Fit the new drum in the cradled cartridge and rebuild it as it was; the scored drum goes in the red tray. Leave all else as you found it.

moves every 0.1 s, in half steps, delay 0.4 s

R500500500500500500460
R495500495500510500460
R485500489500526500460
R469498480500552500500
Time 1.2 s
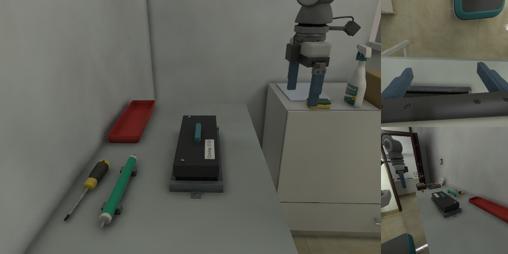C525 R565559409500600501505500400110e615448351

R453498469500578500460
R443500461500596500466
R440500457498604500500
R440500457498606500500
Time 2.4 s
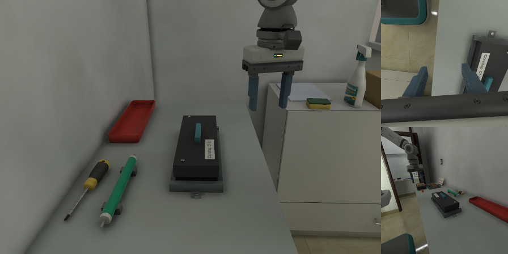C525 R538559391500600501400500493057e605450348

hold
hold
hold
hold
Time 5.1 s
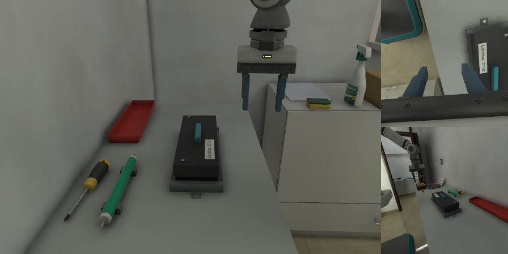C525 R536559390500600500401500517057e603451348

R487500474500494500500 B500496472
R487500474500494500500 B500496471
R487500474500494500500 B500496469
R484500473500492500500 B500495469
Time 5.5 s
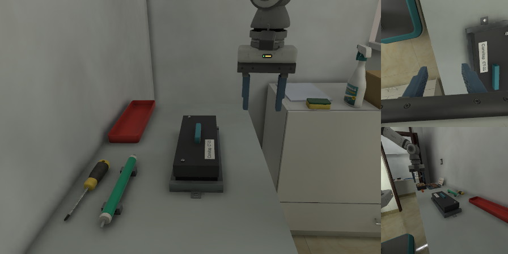C525 R536559391500600500402500518057e603451349

R484500473500492500500 B499495468
R484500471500492500500 B500495468
R484500471500492500500 B500494467
R483500469500492500500 B500494467
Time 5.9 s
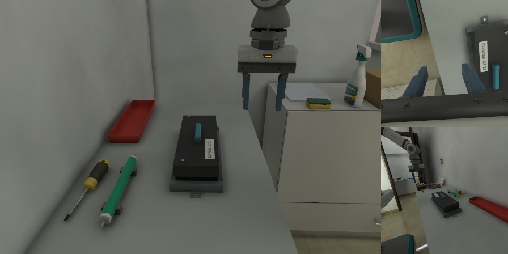C525 R536559391500600500402500518057e603450349

R483500467500492500500 B500494465
R483500467500492502500 B500493465
R483500469498492500500 B500493464
R483500467498490500500 B500493463
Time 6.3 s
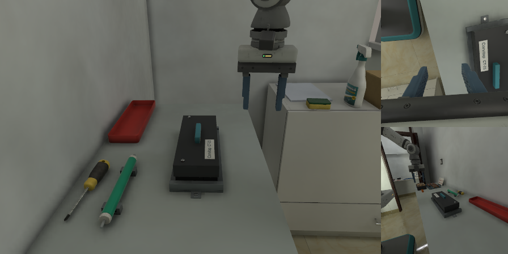C525 R536559391500600500402500518057e603450349

R481500467500490500500 B501492463
R481500465500490500500 B501492463
R480500463500492500500 B501491463
R480500461500490500500 B501491463
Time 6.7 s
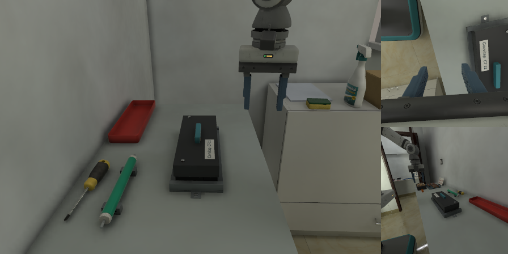C525 R537559392500600500402500519057e604450350

R478500462500490500500 B501491463
R478500462500490500500 B501490461
R480500463498490500500 B501490460
R482498463498490500500 B502489460
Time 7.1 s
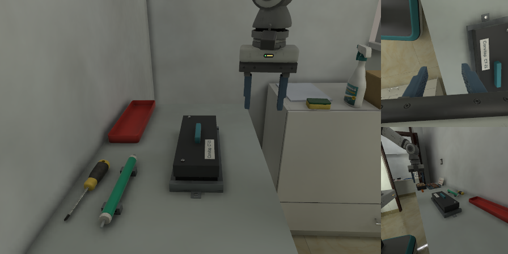C525 R537559392500600500402500519057e604450350

R480500463500490500500 B502489460
R480500461500490500500 B502489459
R477500460500490500500 B502488459
R479500459500490502500 B503488458
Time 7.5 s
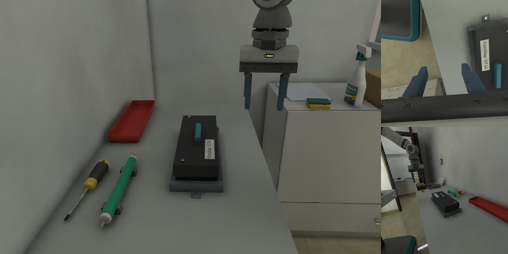C525 R537559392500600500402500519057e604450351

R478500462500490502500 B503488459
R479500459500490500500 B503487459
R477500458500488500500 B503487460
R477500458498488500500 B503486459
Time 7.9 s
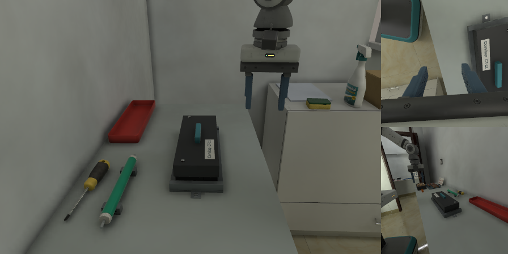C525 R538559392500600500402500519057e605450351

R477500460498490500500 B503486459
R479500459500490500500 B503486460
R479500457500490500500 B502485460
R479500459500490500500 B502485461
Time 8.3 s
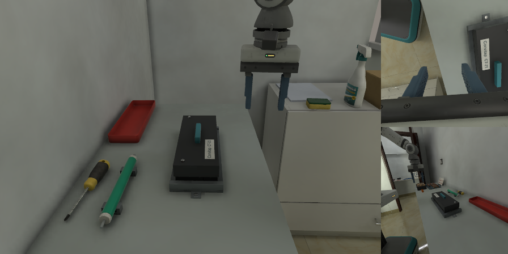C525 R538559392500600501402500519057e605450351

R479500457500488500500 B502484461
R477500460500488500500 B502484461
R477500458498490500500 B502484462
R479500457498490500500 B502483463
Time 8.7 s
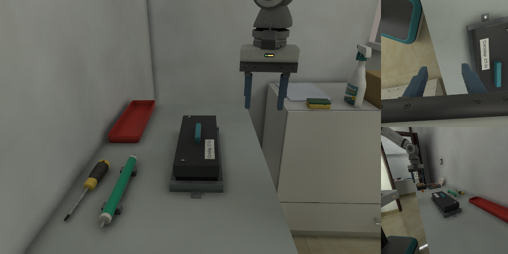C525 R537559392500600500402500520057e605450352

R479500459500490500500 B501483463
R480500461500490500500 B501483462
R482500461500490500500 B501482462
R481502465500490500500 B501482463
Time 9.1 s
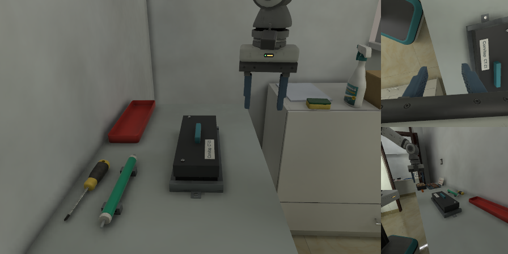C525 R537559392500600500402500519057e605450353

R480502461500490500500 B500482464
R479498459500490500500 B500481463
R483500465498490500500 B500481463
R483500467498490500500 B500480463
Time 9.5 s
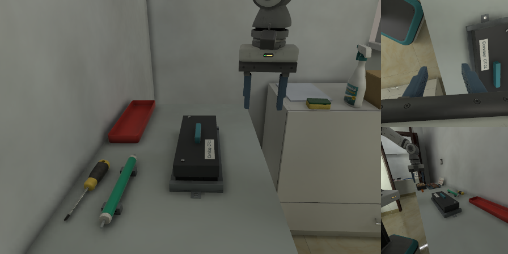C525 R537559392500600500402500519057e605450353

R482500463500490500500 B500480464
R481500465500492500500 B500480465
R483500465500492500500 B500479466
R483500465500490500500 B500479467
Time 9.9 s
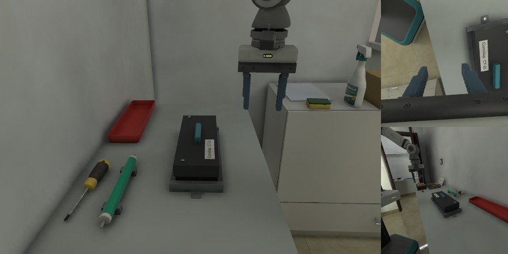C525 R537559391500600500402500519057e605450353

R482500463500490500500 B500479469
R480500463498490500500 B500478470
R483500465498492500500 B500478471
R483500469500492500500 B499478472
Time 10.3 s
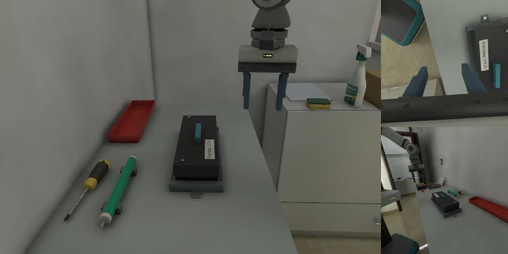C525 R537559392500600500402500519057e605450354

R486500470500492500500 B499478472
R486500470500492500500 B499477472
R487500474500494500500 B499477473
R487500474500494500500 B498477474
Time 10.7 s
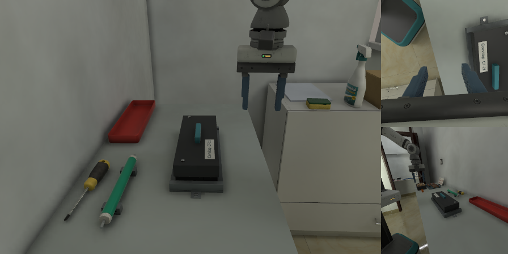C525 R536559391500600500402500518057e605450355

R488500472500494500500 B498476473
R489500476500494500500 B498476473
R490500480500494500500 B498476475
R489500476500494500500 B498476476
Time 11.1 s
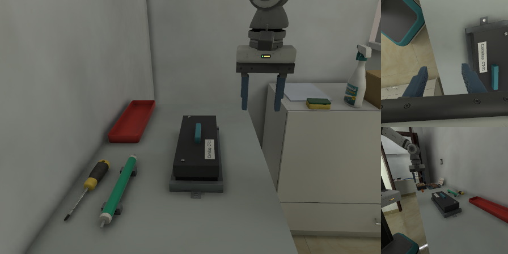C525 R535559391500600500402500518057e605450355

R489500476498494502500 B498476477
R489500478498494500500 B498475478
R490500480500494500500 B498475478
R490500482500494500500 B498475479
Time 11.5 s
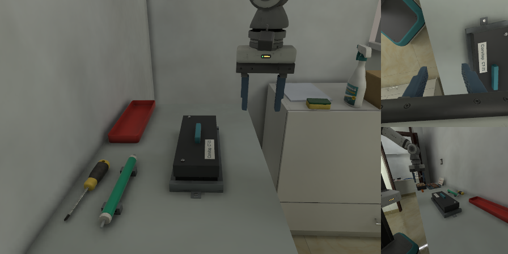C525 R535559390500600500402500517057e605450355

R490500482 B498475482
R490500482500496500500 B497475483
R492500483500496500500 B497474484
R493500485500496500500 B497474484
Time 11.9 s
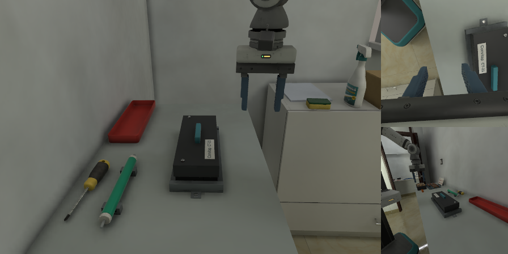C525 R535559390500600500401500517057e606450355

R495500487500496500500 B498474485
R496500489500496500500 B498474487
R496500489 B498474490
R493500487500498500500 B497474492
